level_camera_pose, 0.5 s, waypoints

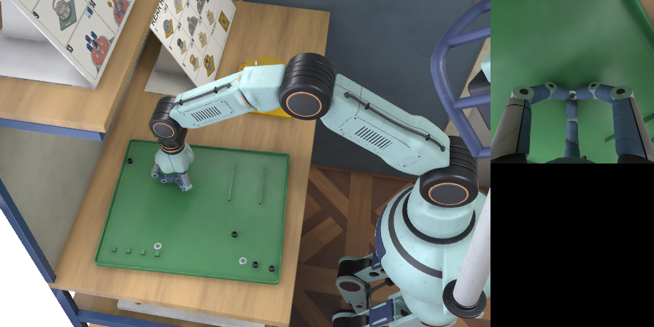R -163 1251 863, 0 100 0, 100 0 8, 13, tips 0 -14 132, 13 7 133, -13 7 133. Base. Camera 1255, 1 81 59, 100 -1 0
R459813466500600500600500508013t500500500i500500500m500500500 B500500500

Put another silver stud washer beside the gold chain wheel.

R462808469500600500600500509000t500503498i496497497m504497497
